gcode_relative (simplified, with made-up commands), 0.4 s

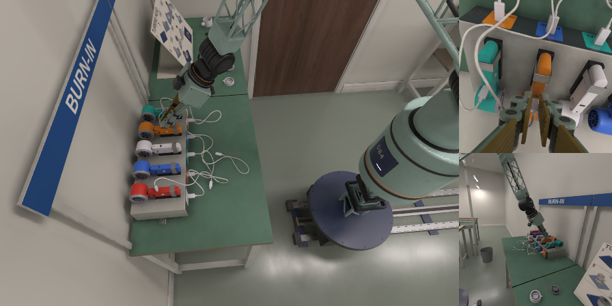R 962 -184 161, 62 5 -78, -9 100 -1, 11. Base. Camera 762 433 892, -4 -52 -85, -100 8 -1

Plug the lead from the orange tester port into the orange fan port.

G91 G1 X-1.1 Y0.5 Z-11.7 A0.0 B0.0 C0.0 S0.0
